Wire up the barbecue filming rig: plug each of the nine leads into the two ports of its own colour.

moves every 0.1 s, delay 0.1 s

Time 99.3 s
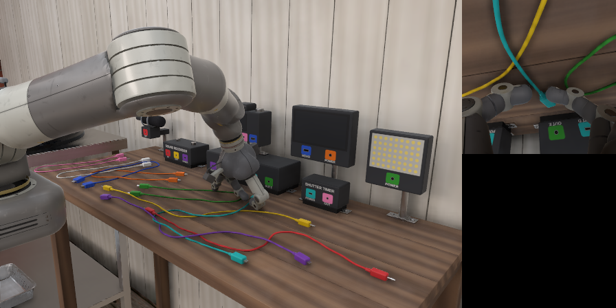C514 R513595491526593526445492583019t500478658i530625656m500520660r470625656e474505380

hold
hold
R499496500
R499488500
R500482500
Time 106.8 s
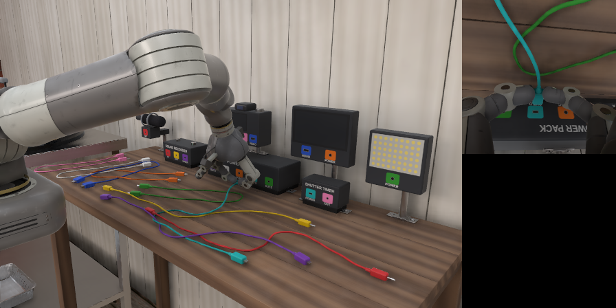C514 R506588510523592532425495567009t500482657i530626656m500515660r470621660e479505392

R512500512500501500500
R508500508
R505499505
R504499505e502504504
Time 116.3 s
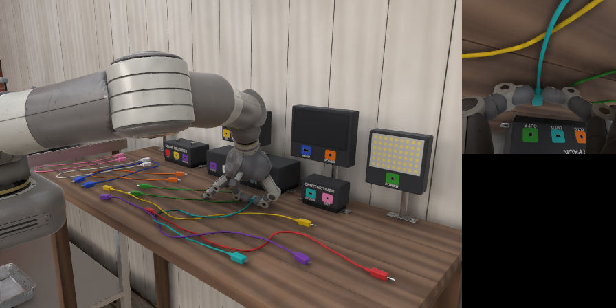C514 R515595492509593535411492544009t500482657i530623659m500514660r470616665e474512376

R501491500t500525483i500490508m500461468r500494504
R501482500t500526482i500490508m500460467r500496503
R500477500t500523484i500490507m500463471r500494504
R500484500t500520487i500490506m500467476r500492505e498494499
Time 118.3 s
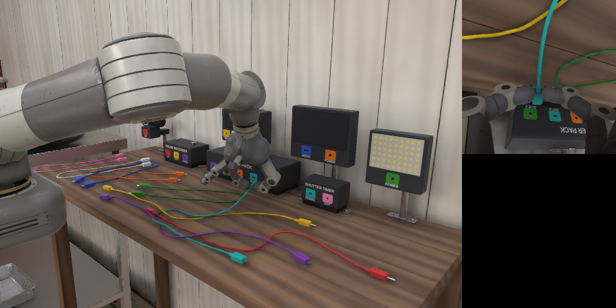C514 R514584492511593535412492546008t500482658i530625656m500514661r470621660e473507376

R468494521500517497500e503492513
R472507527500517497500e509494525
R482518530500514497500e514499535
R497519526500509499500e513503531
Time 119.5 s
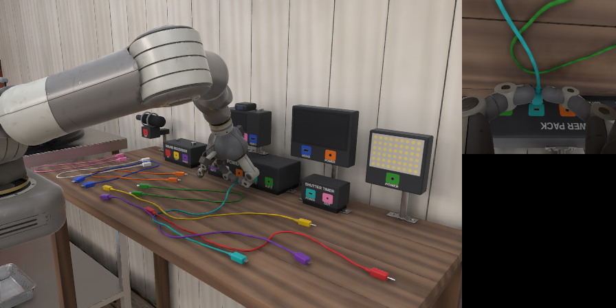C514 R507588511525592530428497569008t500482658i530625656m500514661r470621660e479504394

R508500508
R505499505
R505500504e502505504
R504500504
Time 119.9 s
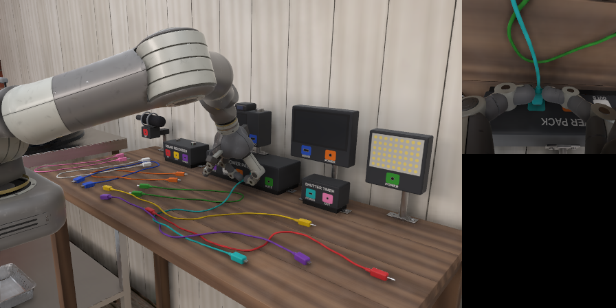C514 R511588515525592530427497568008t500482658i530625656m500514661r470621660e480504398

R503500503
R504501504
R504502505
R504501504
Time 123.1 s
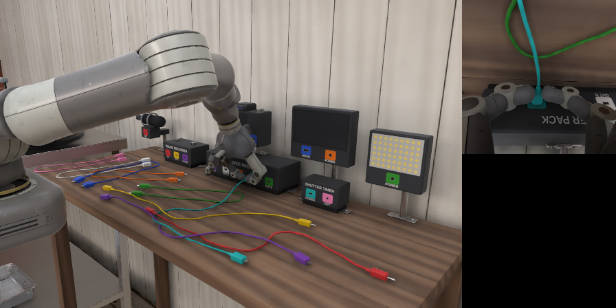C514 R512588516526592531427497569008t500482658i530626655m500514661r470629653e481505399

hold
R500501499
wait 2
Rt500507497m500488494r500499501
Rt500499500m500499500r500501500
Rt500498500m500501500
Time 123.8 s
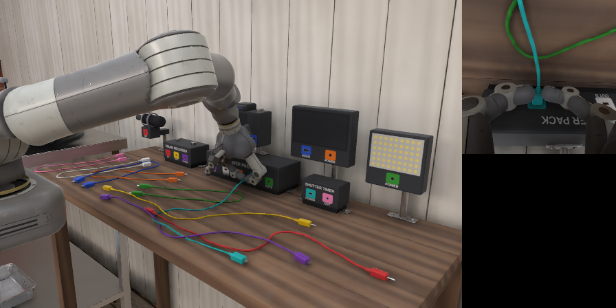C514 R512588516526592531427497569008t500482658i530626655m500514661r470628654e481505399

R500500500t500497500m500503500r500501499
Rt500496500m500504500r500500501
Rt500494500m500507500
Rt500497500i500499501m500506499r500497503
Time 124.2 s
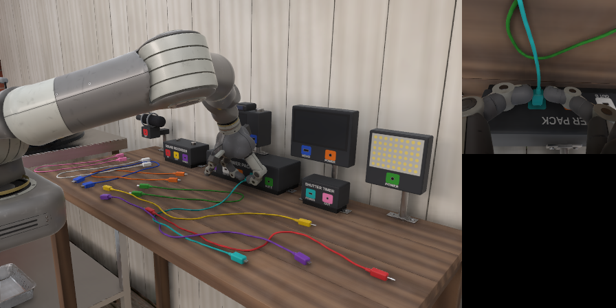C514 R512588516526592530427497569015t500479658i530626655m500517661r470629653e480505399

Rm500503499
Rr500499501
Ri500499501r500499501
R497499497
R493497492
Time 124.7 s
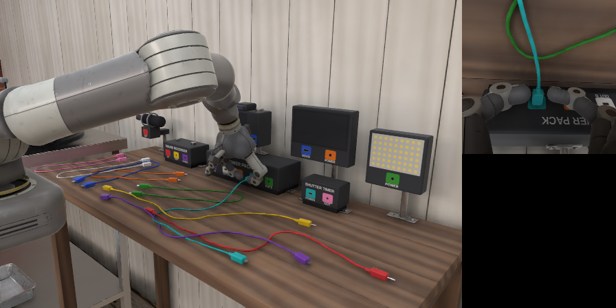C514 R512588516525592530427497569021t500477658i530625656m500521660r470625657e481505399

R489489483500502500500e494493483
R486478471500506500500e488486474
R491475460500514501500e482479467
R503480452500523501500e481481469
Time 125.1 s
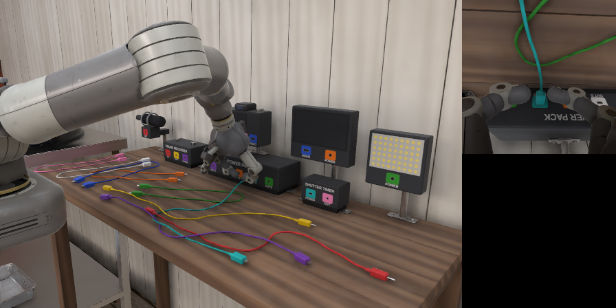C514 R507583508527592529430497572021t500477658i530625657m500521660r470625657e477501391

R513487449500529502500
R517492448500531502500
R518494448500532501500e483488479
R519496448500532501500e485491481
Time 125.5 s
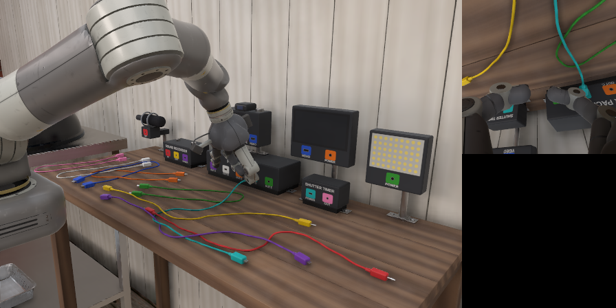C514 R511576486535592518465495593021t500477658i530625657m500521660r470625657e468493379

R519498447500532501500e486491484
R519499447500532501500e487492486
R518501447500532501500e488495487
R518503448500532501500e489495489
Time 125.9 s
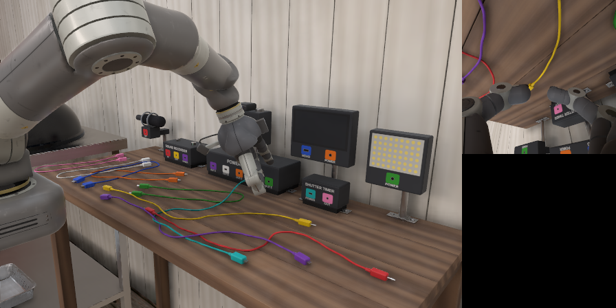C514 R518575465538592503507494600021t500477658i530625657m500521660r470625657e462490370

R519504448500531500500e491498490
R518506448500531500500e493501490
R518508448501531500500e495503491
R518511449500531500500e497505492
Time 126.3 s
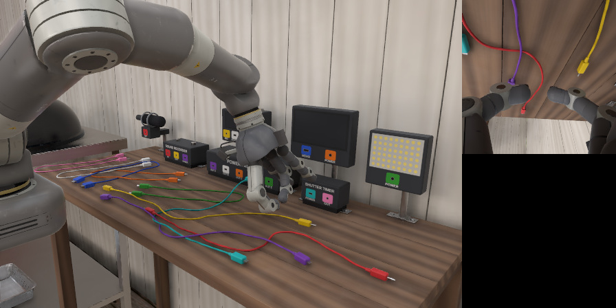C514 R527577438533593484558493581021t500477658i530625657m500521660r470625657e457490365

R513516461500523500500
R506521481500511500500
R502518495499503499500
R501508500
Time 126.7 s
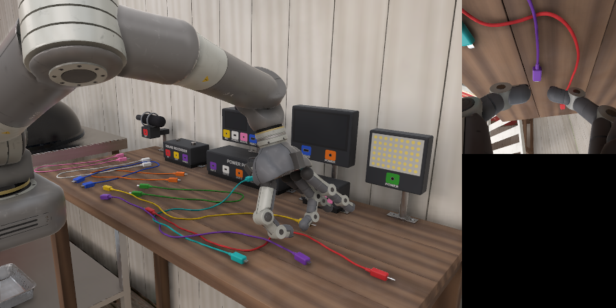C514 R532584421526593475582492556021t500477658i530625657m500521660r470625657e457494362

R499502501500500500500
R499500501
hold
hold
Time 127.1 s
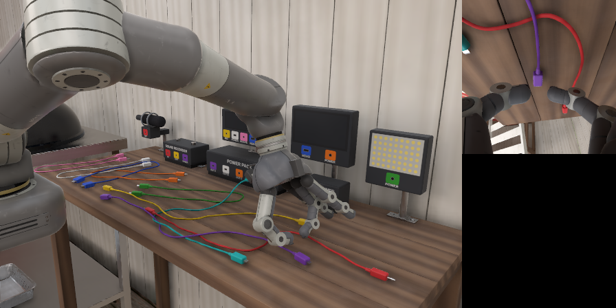C514 R532586421526593475583492556021t500477658i530625657m500521660r470625657e458494362

hold
R500499501
hold
hold
hold
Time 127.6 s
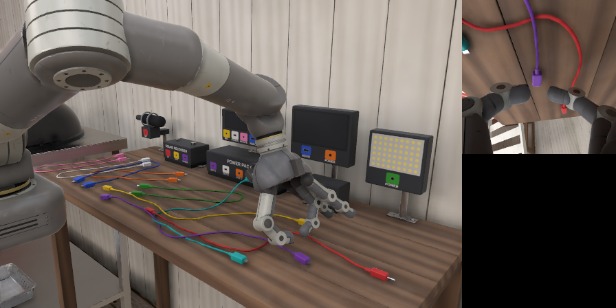C514 R532586421526593475583492556021t500477658i530625657m500521660r470625657e458494362

R501508500500499500500
R502516500
R501519500e506513499
R501517500e505513498
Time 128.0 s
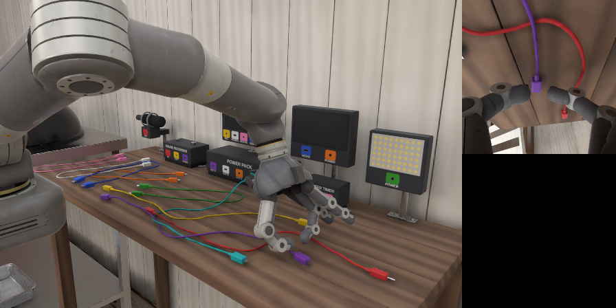C514 R533590421526593475582492557021t500477658i530625657m500521660r470625657e459496362

R500513500
R500509500
R500504500
R500502500
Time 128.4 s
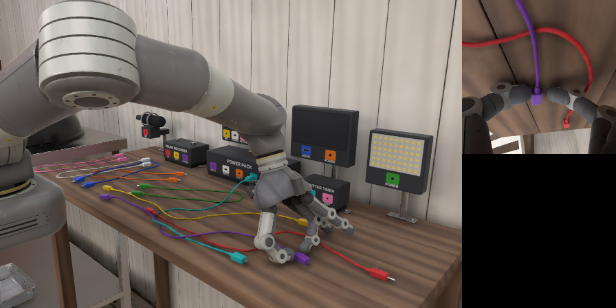C514 R533595421526593475582492557021t500477658i530625657m500521660r470625657e461500362

hold
R500502500
Rt500503501m500495500
Rt500504501
Rm500495500
Rt500503501m500495500
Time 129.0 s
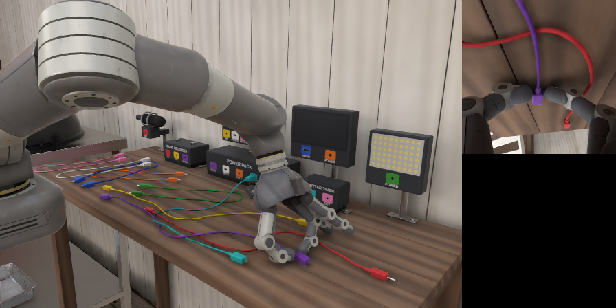C514 R533595421526593475582492557015t500480657i530625657m500517660r470625657e461500362

Rt500498500m500499499
Rt500507496i500497503m500485491r500498502
Rt500517489i500494505m500471479r500494505
Rt500524484i500493506m500464470r500491508
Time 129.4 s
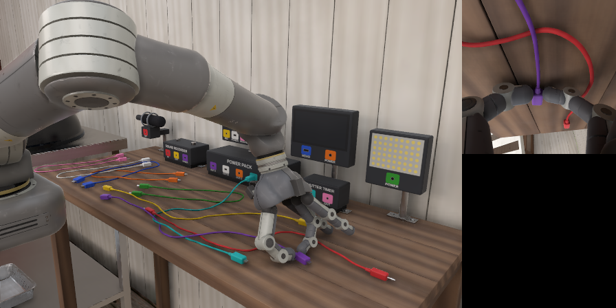C514 R533595421526593475582492557010t500481656i530624658m500514659r470624658e461500362

R500500500i500492506m500465472r500492507
R500496500t500525484i500492506m500463471r500492506
R500490500i500492506r500492506
R499482500t500523485i500492506m500464472r500494504
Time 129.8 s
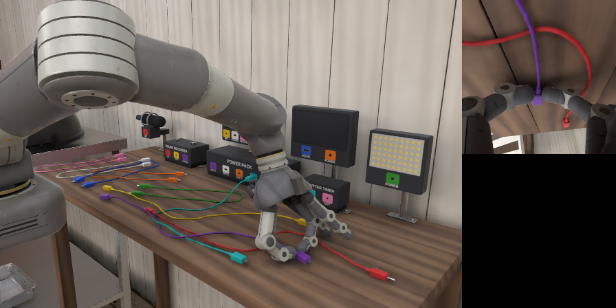C514 R533595421527593475582492557009t500482657i530617663m500514659r470615666e460500362

R500477500t500520487i500492505m500468476r500496503e494488500
R500484500t500517489i500492505m500472480r500494503e496493499
R500494500t500514491i500492505m500476484r500496502
Rt500511494i500492505m500481489r500498501
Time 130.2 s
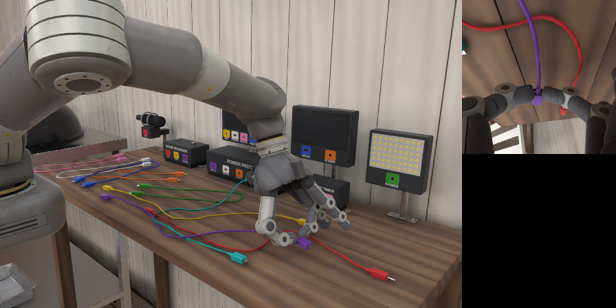C514 R533587421526593475582492557009t500482657i530606671m500514660r470603673e458496362

Ri500492504r500497502
R499498499i500496502r500497501
R496489495i500498501r500499500
R490480489500498500500i500498501
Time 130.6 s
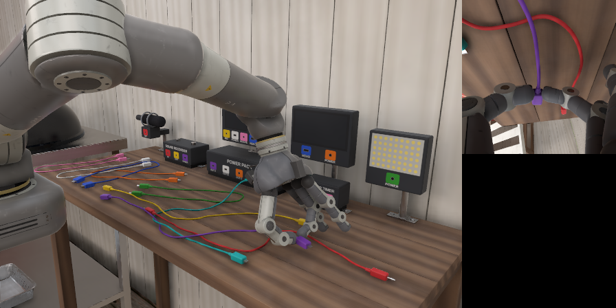C514 R533586421526593475582492557009t500482657i530598675m500514660r470600675e458495362

R478479477500493500500i500498500r500498501e467486475
R470483467500488500500t500513492i500499500m500479487e455490465
R477490474500490500500t500515491i500499500m500476484r500497501e464494473
R489496488500494501500t500518488i500499500m500472480
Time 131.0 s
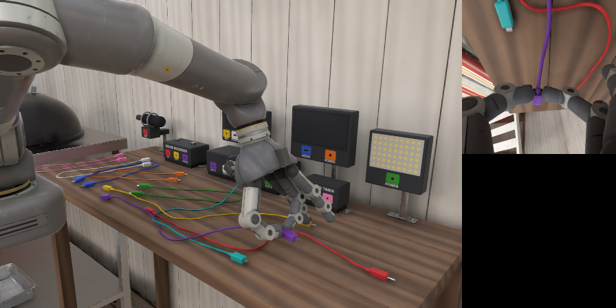C514 R523577410530593478574492566009t500482657i530596676m500514660r470599675e444490352

R496500496499496501500t500520487m500469477r500499500
R496500495500497500500i500498501r500497501
R495499494500497500500t500517489i500495502m500473481r500493503
R496499495500497500500t500514492i500493503m500477486r500493503
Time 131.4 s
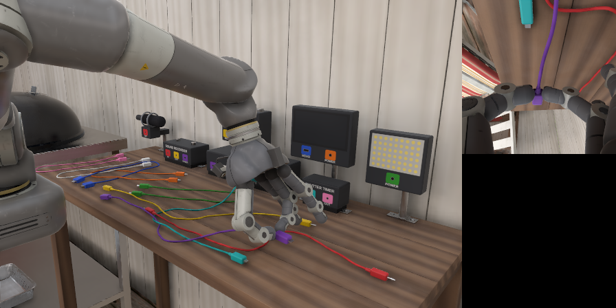C514 R520577407531593480570492571009t500482657i530594676m500514660r470596676e438489348

R496499495500497500500t500511493i500496502m500481489
R495500494500496501500i500501500r500499500
R495501496499495501500i500503499r500502499e489476509
R496501497499495501500e484450525
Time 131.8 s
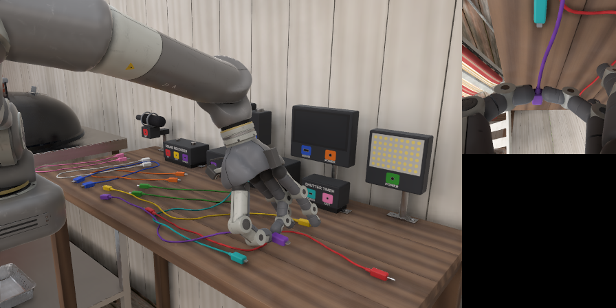C514 R518577405531593482566492575009t500482657i530591678m500514660r470590678e434488346

R495499496500496500500t500513492i500503499m500479487r500503499e481444535
R495497493t500515491m500476484e479449537
R496498492501498500500t500518489i500502499m500472481r500502499e482460533
R496499494501496501500t500520487m500469477e486470528
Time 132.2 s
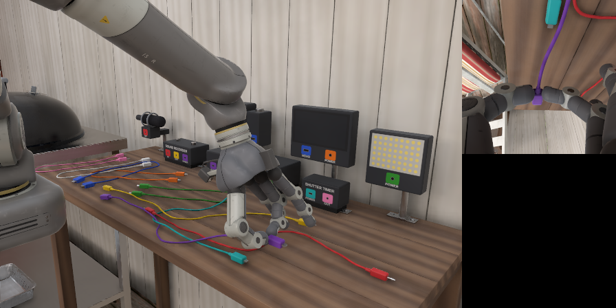C514 R516577403532593483562493578009t500482657i530594677m500514660r470593677e427466360

R495499495501496500500t500517489i500498500m500472481r500498501e488475526
R498499491501495499500t500515490m500476484e489481522
R511504478500487500500t500512493i500497501m500480488r500497501e494494506
R525512467500480500500t500514492i500501500m500477486r500499500e503508490
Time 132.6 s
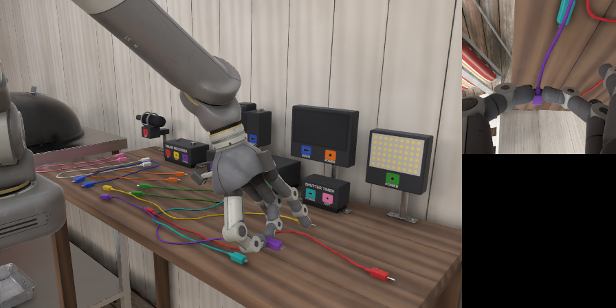C514 R516577399534593486554492584009t500482657i530592677m500514660r470592677e421455372

R532524467501480500500t500517489m500474482r500501499e518517485
R531532476500485500500t500519488i500502499m500470479r500503499e528520490
R520532488500492500500t500521485m500467475e527514500
R507527496500497499500t500523483m500464471e520506509
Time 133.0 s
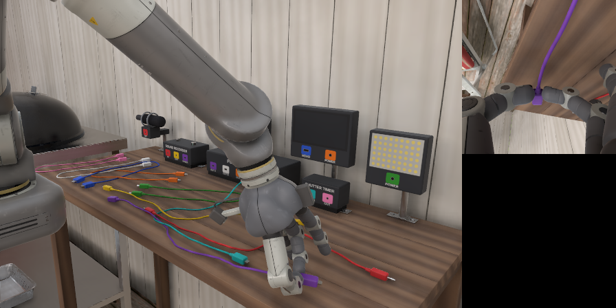C514 R528588387536593496531492595009t500482657i530593677m500514660r470593677e428461367

R500516499t500524482i500501500m500463469e512500511
R498510501t500526482m500461469e508499509
R499509501
hold
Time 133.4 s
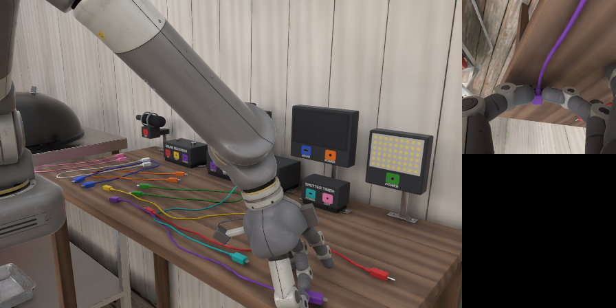C514 R529593386537593499530489595008t500482657i530600674m500514660r470594677e433462369

hold
hold
Rt500520487i500495502m500468477
Rt500507496i500499501m500487494
Rt500499500i500500501m500500501
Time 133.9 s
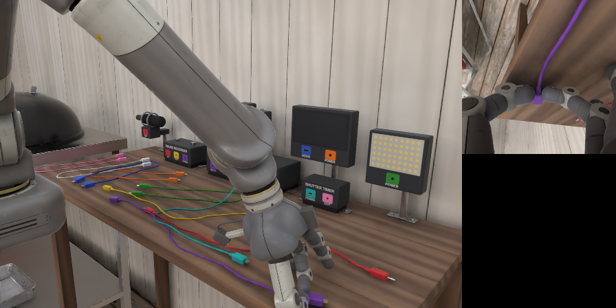C514 R529594386538593500530488595008t500482658i530601673m500514661r470594677e433463368

Rt500498500i500499501m500502500
Rt500497500i500497501m500503500
R499503502t500495500i500498501m500505500
Ri500506496m500506499r500515492
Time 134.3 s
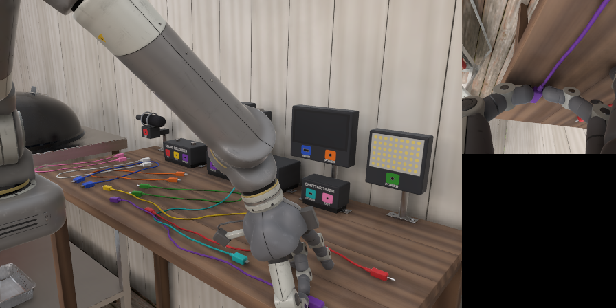C514 R529594386537593499530489595013t500480658i530605671m500516661r470594677e433463368

Ri500511493r500517491
Rr500520488
Ri500511492r500516489
R500499501i500512490r500513490
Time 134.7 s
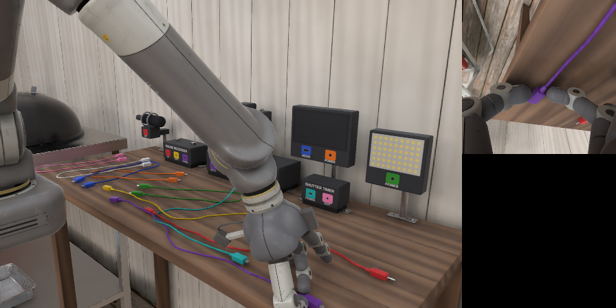C514 R529595386537593498530491595021t500477657i530616664m500521660r470613666e434463369

R500492500i500511490r500509493
R500485500i500505496e493491507
R500479499i500501500e491488510
R502478499i500498502r500501499e491489510
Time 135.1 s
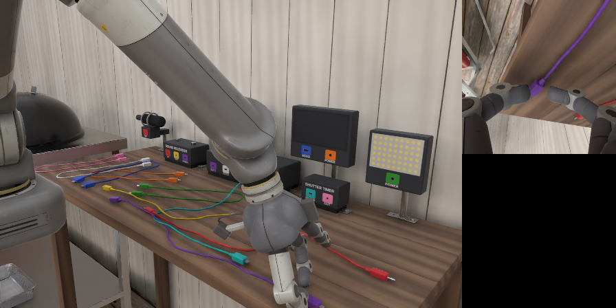C514 R529590386537593497530492595021t500476658i530627655m500521660r470624657e433460371

R502487499
Ri500499500
R501500500i500503497
hold
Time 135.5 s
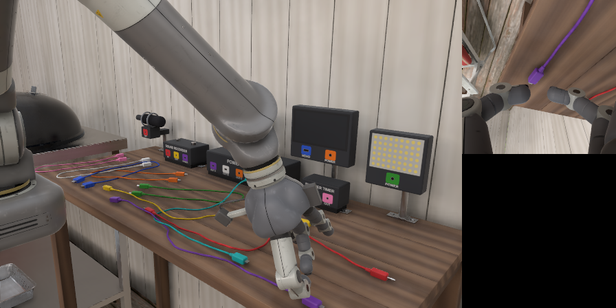C514 R530585386537593496530492595021t500476658i530622660m500521660r470625657e430457374

R499499501500501500500
R495492505500505500500e497489517
R489484512500511500500e493479533
R479482523499519500500
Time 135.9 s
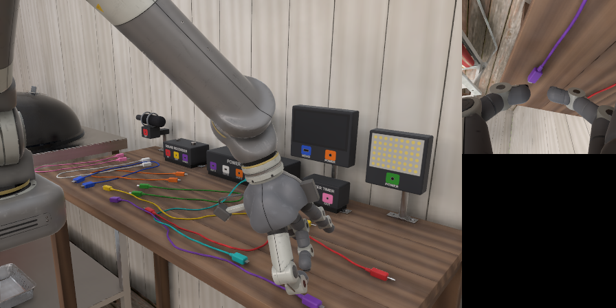C514 R529583387536593494535492593021t500476658i530623659m500521660r470625657e430455377

R471485530499527500500
R467488534500531501500
R465490536500532501500
R464493537500533501500
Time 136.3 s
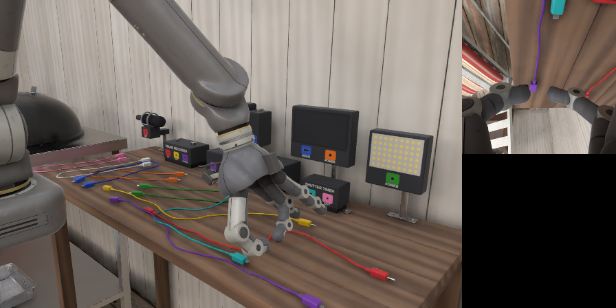C514 R515577401531593480570492571021t500476658i530623659m500521660r470625657e425445399

R463495538500534501500e495495524
R463497538500535501500
R463500538500535501500
R463501539500534501500
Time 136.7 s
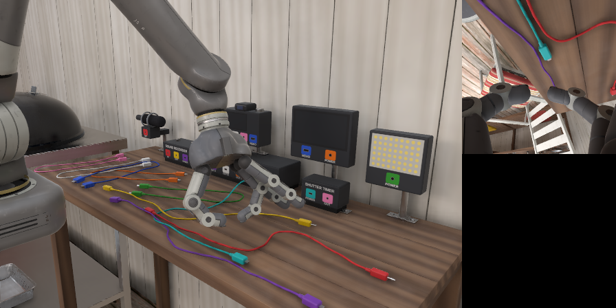C514 R499574417517593467596491526021t500476658i530623659m500521660r470625657e421441412

R463501539500534501500
R462501539500535501500
R462501539501535501500e512505507
R462501539501535502500
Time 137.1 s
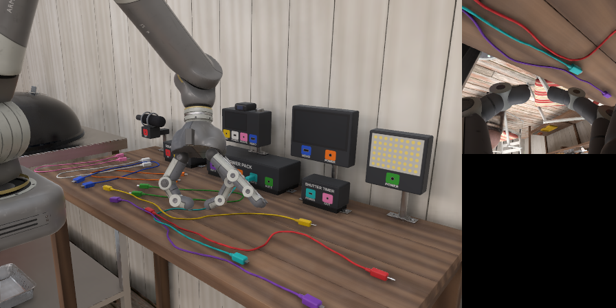C514 R482574434499593463596490473021t500476658i530623659m500521660r470625657e424442419

R463500538501535502500
R463501540501535501500
R462501540501535501500
R462501539501535501500
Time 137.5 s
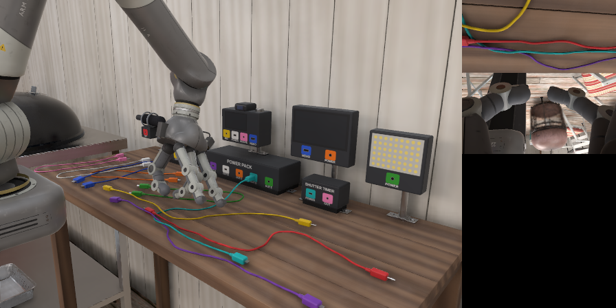C514 R465575452480593469568491428021t500476658i530623659m500521660r470625657e426443422

R463501539501534501500e499500504
R462501539501535501500e497499503
R462503539502535501500
R462505539502535501500
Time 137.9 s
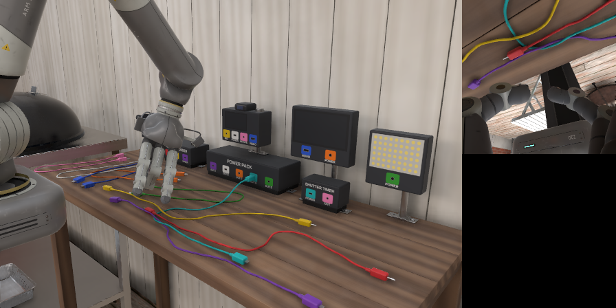C514 R448575469468593484521490403021t500476658i530623659m500521660r470625657e425443425

R462506539502535501500
R463508539502534501500
R463511539501534501500
R472515530501526500500
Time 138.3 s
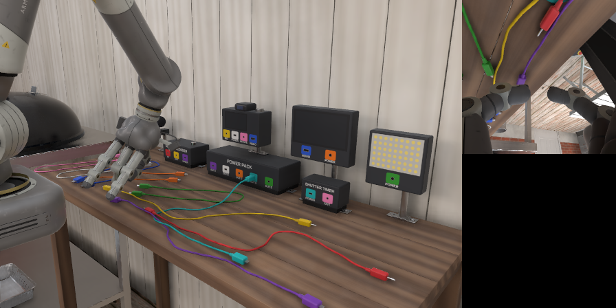C514 R431578487464593503469491405021t500476658i530623659m500521660r470625657e420441429

R487520515502513500500e515506504
R497517504
R501508501
hold
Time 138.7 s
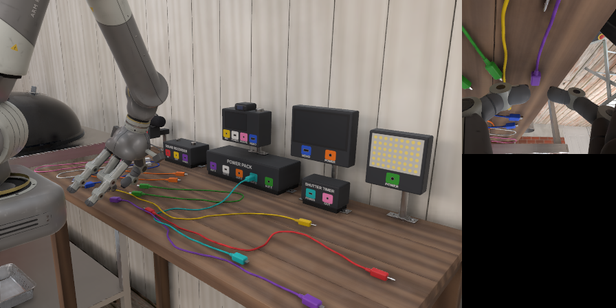C514 R426585493465593510453492412021t500476658i530623659m500521660r470625657e423443431

hold
hold
hold
R498508500499502498500t500498500m500502500
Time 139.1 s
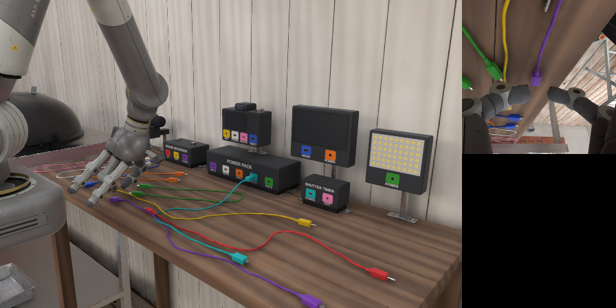C514 R426585493465593511453492412021t500476658i530623659m500521660r470625657e424443431

R497517501498504497500
R498519501498503497500
R499517500
R499513500500501499500
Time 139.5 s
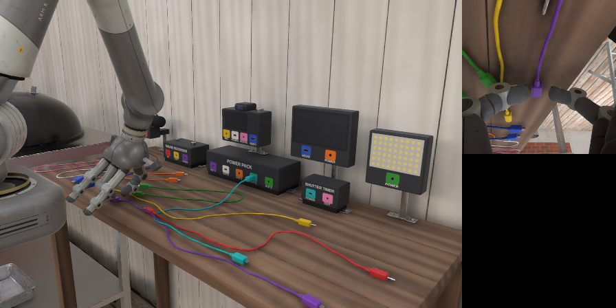C514 R425592493469594510449492414025t500475658i530623659m500523660r470625657e427444434

R500509500
R500505500
hold
hold
